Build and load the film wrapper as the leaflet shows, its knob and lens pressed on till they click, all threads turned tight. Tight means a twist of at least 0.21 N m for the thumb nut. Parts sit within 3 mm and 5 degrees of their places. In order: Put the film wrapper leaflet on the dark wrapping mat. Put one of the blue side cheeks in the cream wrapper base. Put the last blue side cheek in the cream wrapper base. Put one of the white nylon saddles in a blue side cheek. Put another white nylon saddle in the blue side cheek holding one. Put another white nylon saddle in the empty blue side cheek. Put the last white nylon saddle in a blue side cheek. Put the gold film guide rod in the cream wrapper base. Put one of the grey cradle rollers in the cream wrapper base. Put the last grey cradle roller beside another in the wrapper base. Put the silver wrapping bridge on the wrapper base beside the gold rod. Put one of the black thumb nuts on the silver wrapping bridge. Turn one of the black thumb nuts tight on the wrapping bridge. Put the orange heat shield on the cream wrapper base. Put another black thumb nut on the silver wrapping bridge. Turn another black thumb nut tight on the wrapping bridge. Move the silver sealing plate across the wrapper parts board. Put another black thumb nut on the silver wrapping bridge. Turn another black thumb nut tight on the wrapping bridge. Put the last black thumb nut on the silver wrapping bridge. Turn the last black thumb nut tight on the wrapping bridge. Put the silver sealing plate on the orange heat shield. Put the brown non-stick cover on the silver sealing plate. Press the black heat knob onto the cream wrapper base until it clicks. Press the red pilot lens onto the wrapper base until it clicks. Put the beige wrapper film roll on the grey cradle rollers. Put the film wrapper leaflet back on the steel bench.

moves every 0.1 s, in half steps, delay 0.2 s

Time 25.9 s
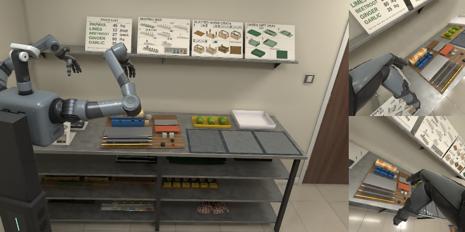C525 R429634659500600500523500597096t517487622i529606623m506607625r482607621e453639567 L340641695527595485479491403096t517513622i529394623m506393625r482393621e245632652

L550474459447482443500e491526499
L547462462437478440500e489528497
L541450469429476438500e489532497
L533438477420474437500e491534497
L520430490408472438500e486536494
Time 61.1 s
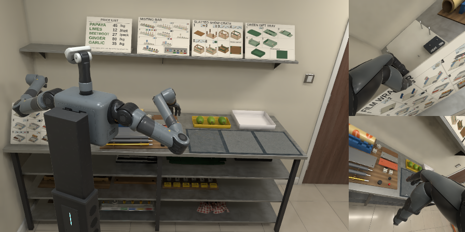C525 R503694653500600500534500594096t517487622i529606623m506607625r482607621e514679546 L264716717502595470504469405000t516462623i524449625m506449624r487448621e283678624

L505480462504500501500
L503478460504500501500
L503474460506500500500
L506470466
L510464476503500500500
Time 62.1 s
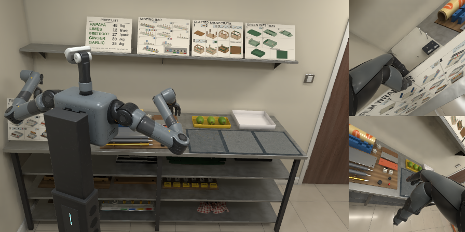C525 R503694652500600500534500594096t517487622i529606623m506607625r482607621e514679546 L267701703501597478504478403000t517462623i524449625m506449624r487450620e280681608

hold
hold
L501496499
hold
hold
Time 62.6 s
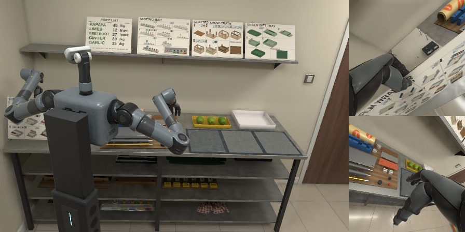C525 R503694652500600500534500594096t517487622i529606623m506607625r482607621e514679546 L268700703501597477504477403000t517462623i524449625m506449624r487450620e280681609

hold
L511488500
L524476502
L540464503500496500500
L552462502499488501500
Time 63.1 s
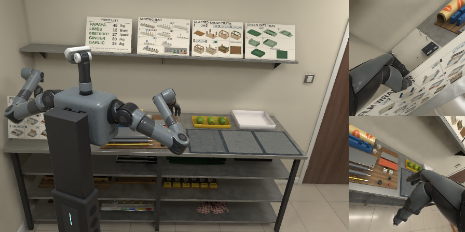C525 R503694652500600500534500594096t517487622i529606623m506607625r482607621e514679546 L269698703501597477505477403000t517462623i524449625m506449624r487450620e280681609

L558466502499480501500
L558472505500476500500i498520490r500502499
L555480505500474500500
L551484503500472500500
L547486502499474499500e493482504
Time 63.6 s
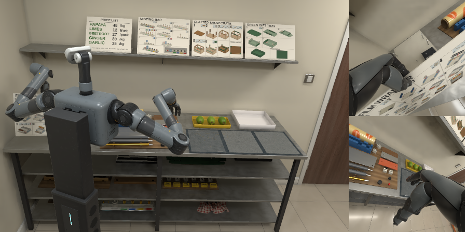C525 R503694652500600500534500594096t517487622i529606623m506607625r482607621e514679546 L284690704504597478520477405000t517462623i524449625m506449624r487450620e280679612

L542488501499476499500e487470501
L531490500500482500500e491478503
L520494500500488500500e497490506
L510494502
L503498500
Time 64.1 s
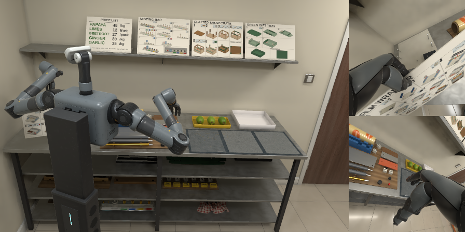C525 R503694652500600500534500594096t517487622i529606623m506607625r482607621e514678546 L295687705509597479539477411000t517462623i524449625m506449624r487450620e278675614

hold
hold
hold
hold
L501496499
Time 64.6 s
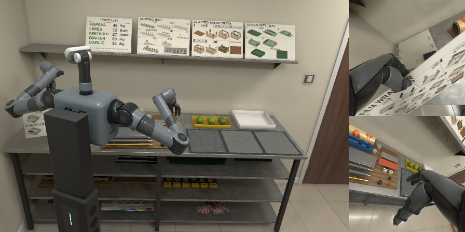C525 R503694652500600500534500594096t517487622i529606623m506607625r482607621e514678546 L295687705510597479540477412000t517462623i524449625m506449624r487450620e278675614

hold
hold
hold
B500500498
Lm500508496r500501500 B500500492
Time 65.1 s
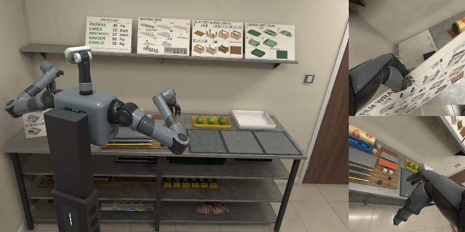C525 R503694652500600500534500594096t517487622i529606623m506607625r482607621e514678546 L295687705510597479540477412000t517462623i524449625m506449624r487450620e278675614

B500500483
B500500474
R503500497 B500500465
L506496500 B500500457
R503500497 B500500450
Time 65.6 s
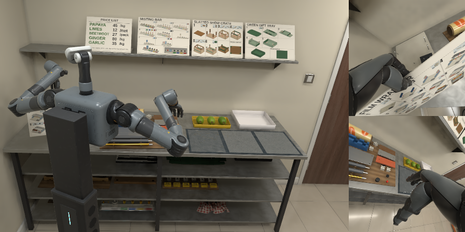C525 R507694646500600500539500592096t517487622i529606623m506607625r482607621e513678541 L303687710509597479535477409000t517462623i524449625m506449624r487449621e281675619

B500500444
B500500438
R501500498 B500500432
L503498499 B500500428
B500500424
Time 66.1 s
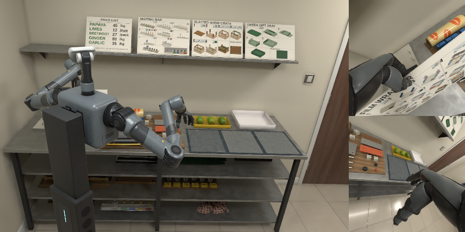C525 R522694620500600500557500582096t517487622i529606623m506607625r482607621e506678518 L336687725504597477516477404000t517462623i524449625m506449624r487449621e294675639

B500500421
B500500418
B500500416
R499500496 B500500416
B500500418
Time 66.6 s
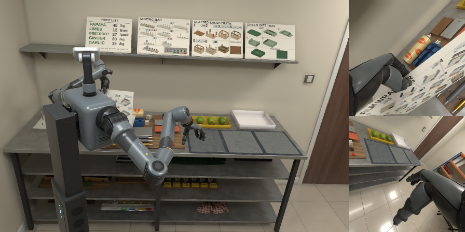C525 R533694580500600500578500562096t517487622i529606623m506607625r482607621e489678487 L385687734497597477488477404000t517462623i524449625m506449624r487449621e319675664

B500500419
B500500421
B500500425
R500500500 B500500430
B500500435
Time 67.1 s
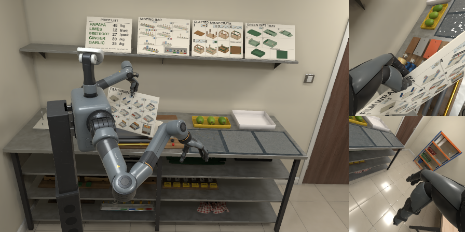C525 R532694536500600500593500536096t517487622i529606623m506607625r482607621e461679460 L437687727490597479459477412000t517462623i524449625m506449624r487449621e353675681

L498498500 B500500441
R498498500 B500500448
R499498502 B500500455
L498498501 B500500463
L496498501 B500500471
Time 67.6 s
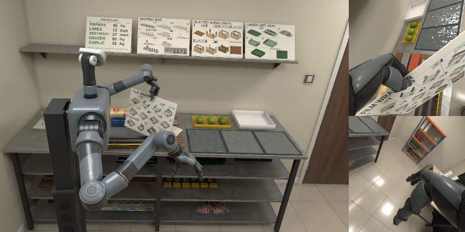C525 R522694505500600500599500514096t517487622i529606623m506607625r482607621e435679447 L473687713486597482440477423000t517462623i524449625m506449624r487449621e382675686

R500500500 B500500479
B500500488
R501500502 L498498501 B501500496
B505500500
B511500501
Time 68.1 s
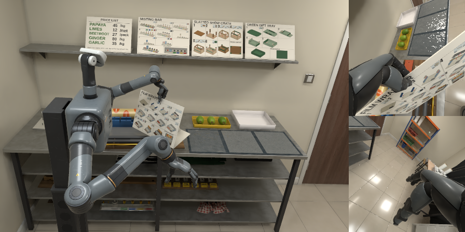C525 R517694494500600500600500505096t517487622i529606623m506607625r482607621e423679443 L485687705484597483434477428000t517462623i524449625m506449624r487449621e395675686

B518500501
L506500500 B526500501
B533500500
B539500500
B545500500
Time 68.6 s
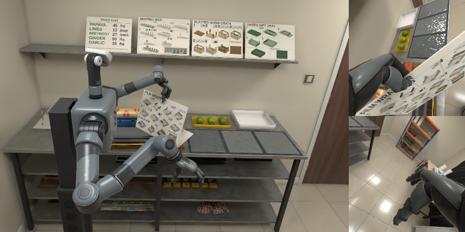C525 R526694495500600500600500505096t517487622i529606623m506607625r482607621e431678443 L493687706485597483434477428000t517462623i524449625m506449624r487449621e402675687

B551500500
R502500499 B556500501
B560500501
B564500501
B567500500
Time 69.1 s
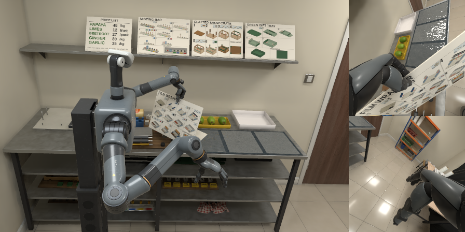C525 R553694497500600500600500506096t517487622i529606623m506607625r482607621e456678445 L520687708485597483434477428000t517462623i524449625m506449624r487449621e427675688

B569500500
B571500500
B572500501
B572500501
B572500501
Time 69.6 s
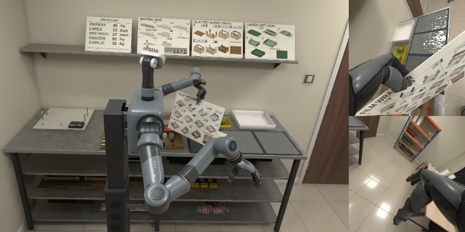C525 R591694499500600500600500506096t517487622i529606623m506607625r482607621e493678447 L557687710485597483434477428000t517462623i524449625m506449624r487449621e464675690

B570500501
B568500501
B565500500
B562500500
B558500500
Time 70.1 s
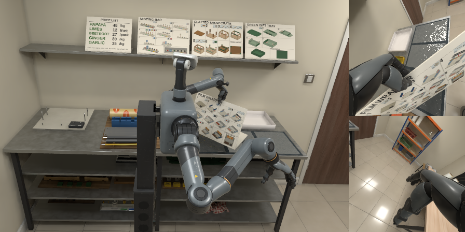C525 R629694501500600500600500506096t517487622i529606623m506607625r482607621e532678449 L595687712484597483435477428000t517462623i524449625m506449624r487449621e502675692

B553500501
B548500501
B542500500
B536500500
B529500500
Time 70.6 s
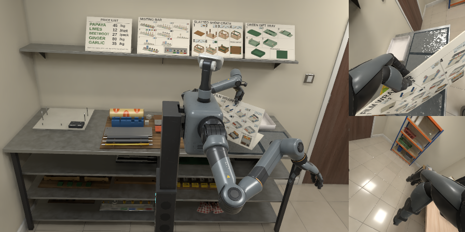C525 R659694503500600500600500506096t517487622i529606623m506607625r482607621e563678451 L625687714484597483435477428000t517462623i524449625m506449624r487449621e532675694

B522500500
B516500500
B509500500
hold
hold
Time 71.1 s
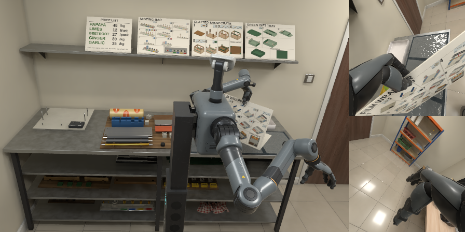C525 R672694504500600500600500506096t517487622i529606623m506607625r482607621e578678451 L638687715484597483435477428000t517462623i524449625m506449624r487449621e547675695

hold
Lt505469484i498521489r500502499
hold
hold
L503500503500494500500
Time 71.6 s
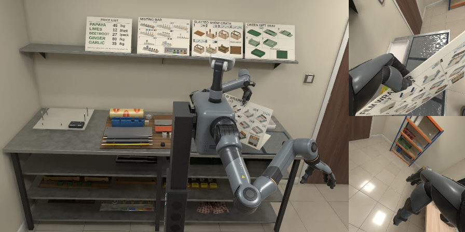C525 R671694504500600500600500506096t517487622i529606623m506607625r482607621e578678452 L637687715485597483435477428000t517462623i524449625m506449624r487449621e548675695

L505504509500488500500
L511508513500480500500
L516510515499476498500
L518512519499472498500
L519512521502470499500
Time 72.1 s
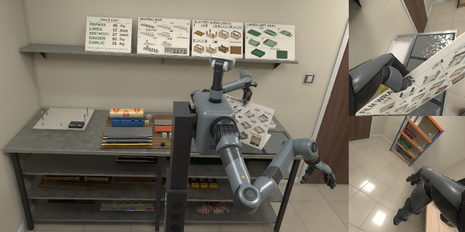C525 R671694504500600500600500506096t517487622i529606623m506607625r482607621e578678452 L639688717487597481443477421000t517462623i524449625m506449624r487449621e549674695

L519512521502470499500
L518512519499470498500
L517514517499472498500
L517518517502474499500
L515522516502476499500
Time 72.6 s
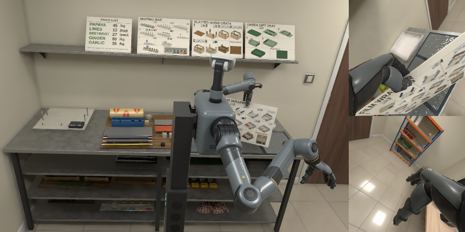C525 R671694504500600500600500506096t517487622i529606623m506607625r482607621e578678452 L645692722494597478467477409000t517462623i524449625m506449624r487449621e555673696

L512528515499478498500
L510534509499484498500
L507538506500488500500
L501536502
L498534501e490506497
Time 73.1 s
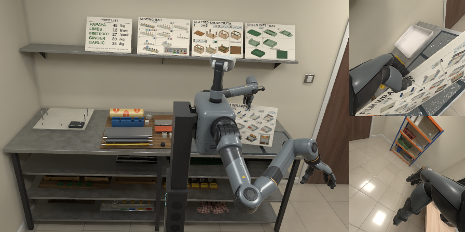C525 R671694504500600500600500506096t517487622i529606623m506607625r482607621e578678452 L649701726498597477485477404000t517462623i524449625m506449624r487449621e559674696

L497534499
L498530501
L501526513499500498500
L501518525497500499500
L501514532496500500500
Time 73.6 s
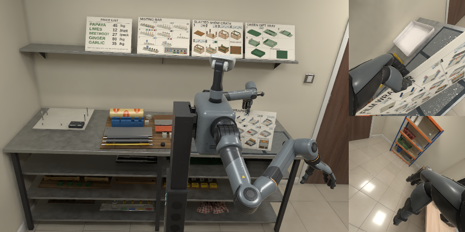C525 R671694504500600500600500506096t517487622i529606623m506607625r482607621e578678452 L649710726499597477486477404000t517462623i524449625m506449624r487449621e558677695

L502516533496500500500
L500518534496500500500
L500518532496498500500
L499516530496498500500
L498516529496500501500
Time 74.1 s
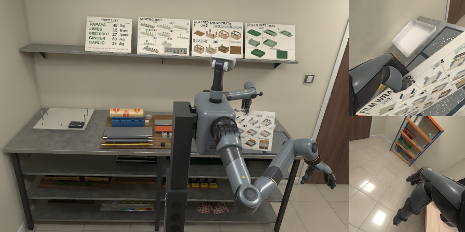C525 R672694504500600500600500506096t517487622i529606623m506607625r482607621e578678452 L650714735500596473486473405000t517462623i524449625m506449624r487449621e561677695

L499514524498500501500
L499512520498500501500
L500506511
L497506503500500500500
hold
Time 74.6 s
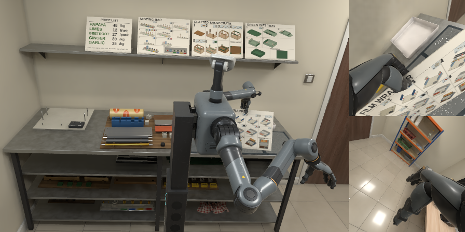C525 R671694504500600500600500506096t517487622i529606623m506607625r482607621e578678452 L651717742499595470487470405000t517462623i524449625m506449624r487449621e564676695

L496506501
Lt503477490i499517492m500506497
Lt501492498i500506498m500502499r500501500
Lt500501500i500499500m500499500r500499500
Lt500501500i500499500r500498500
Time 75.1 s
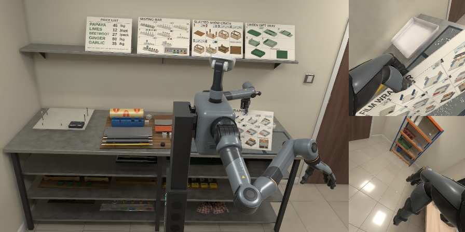C525 R671694504500600500600500506096t517487622i529606623m506607625r482607621e578678452 L651717742500595470487471405000t517462623i524449625m506449625r487449621e564676695

Lt500501500i500498500m500498500r500498500
Lt500501500i500498500m500498500r500497500
Lt500505500i501493500m500493500r499493500
Lt500512500i501485501m500488500r499489500
Lt500514500i501485500m500488499r499486500
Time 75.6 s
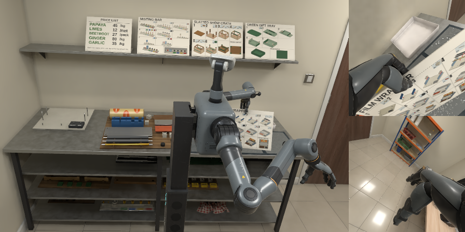C525 R671694504500600500600500506096t517487622i529606623m506607625r482607621e578678452 L650718742499595470487470405003t517465623i524446625m506446625r487445621e564677695

L500500500t500508500m500489500r499489500
Lt500502500
hold
hold
hold
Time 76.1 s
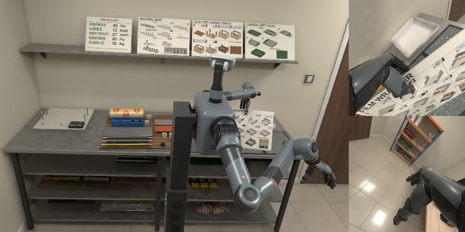C525 R671694504500600500600500506096t517487622i529606623m506607625r482607621e578678452 L650718742499595470487470405030t517477623i526430625m506431625r485430621e564677695

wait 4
L501500502
hold
hold
hold
L500486506
L501470515
L502452523
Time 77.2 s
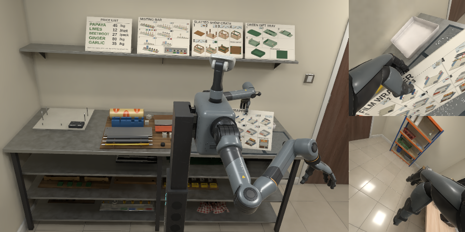C525 R671694504500600500600500506096t517487622i529606623m506607625r482607621e578678452 L650718742499595470487470405030t517476623i526430625m506430625r485430621e564677695

L503442525
L503434518
L501434508e508466510
L499446503
L500466500
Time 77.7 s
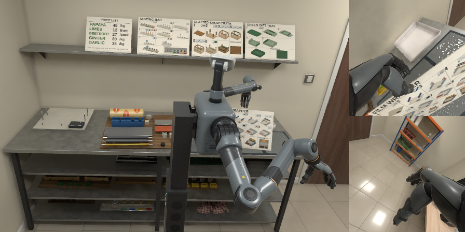C525 R671694504500600500600500506096t517487622i529606623m506607625r482607621e578678452 L651705748499595470487470405030t517476623i526430625m506430625r485430621e568671697

L500484500
hold
hold
hold
hold
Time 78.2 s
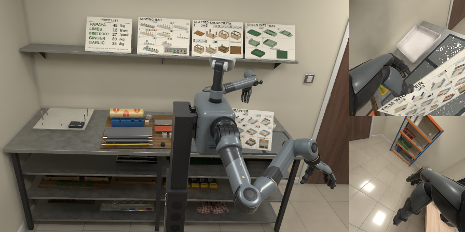C525 R671694504500600500600500506096t517487622i529606623m506607625r482607621e578678452 L651697748499595470487470405030t517476623i526430625m506430625r485430621e569667698

L500498500e516524492
Le530546482
Le536550478
Le539546474
Le542542471
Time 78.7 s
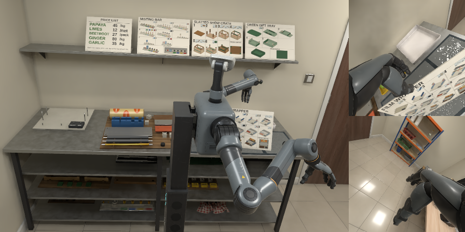C525 R671694504500600500600500506096t517487622i529606623m506607625r482607621e578679452 L651697748500595470487470405030t517476623i526430625m506430625r485430621e572672696

Le538532475
hold
hold
hold
L513500489502508499500
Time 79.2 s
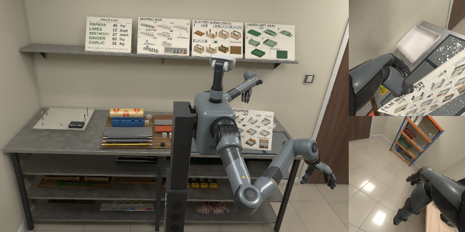C525 R671694504500600500600500506096t517487622i529606623m506607625r482607621e578679452 L651697748499595470487470405030t517476623i526430625m506430625r485430621e581681690

L529500474504518499500
L548498458506528500500
L561496442508536499500
L571496423509544496500
L574498408509550496500
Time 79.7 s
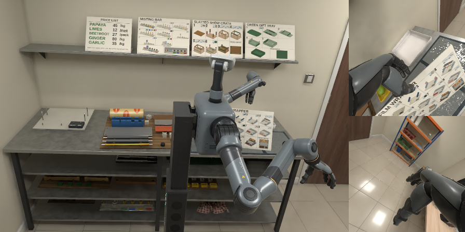C525 R671694504500600500600500506096t517487622i529606623m506607625r482607621e578679452 L658697741495596474472474408030t517476623i526430625m506430625r485430621e582682689

L565498396509552496500
L553496387509552495500
L537496383508550493500
L522498378505550492500
L506498376503546492500
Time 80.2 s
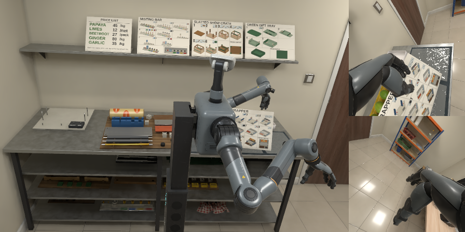C525 R671694504500600500600500506096t517487622i529606623m506607625r482607621e578678451 L675696715490599488432484429030t517476623i526430625m506430625r485430621e585686685

L493496374503544492500
L481498377503542492500e470526488
L471498378503542492500
L462498384502540495500
L459498392500536496500
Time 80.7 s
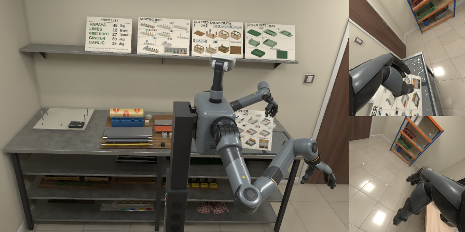C525 R671694504500600500600500506096t517487622i529606623m506607625r482607621e578678451 L674695681494600497407494463030t517476623i526430625m506430625r485430621e580695681

L461500408500530496500
L468500427500524496500
L476500449499516498500
L484500470497510499500
L492500486498506501500
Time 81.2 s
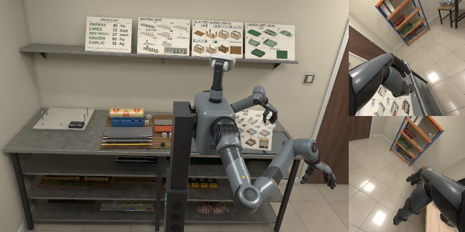C525 R671694504500600500600500506096t517487622i529606623m506607625r482607621e578678452 L664694656500600501400500491030t517476623i526430625m506430625r485430621e572700678

L499500496500502500500
hold
hold
B500500499
B500500489
B500500471
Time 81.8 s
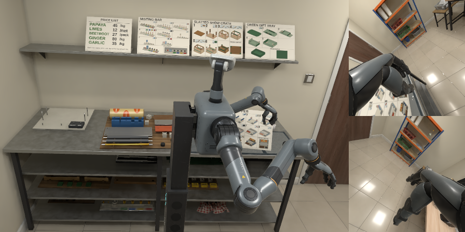C525 R671694504500600500600500506096t517487622i529606623m506607625r482607621e578678452 L663694653500600500400500494030t517476623i526430625m506430625r485430621e571701677

R499500496 L501500497 B500500454
B500500448
B500500455
B500500472
R500498504 B499500492
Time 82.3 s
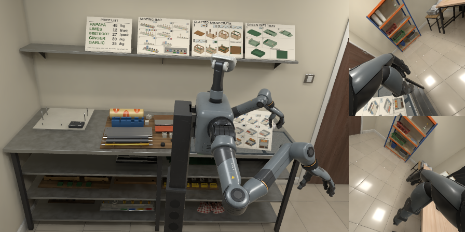C525 R663694490500600499600500495096t517487622i529606623m506607625r482607621e564678448 L672694639500600500400500505030t517476623i526430625m506430625r485430621e583701673

R502498511 L499500510 B496500502
B490500504
R498498501 L497500502 B484500502
B479500500
B474500499
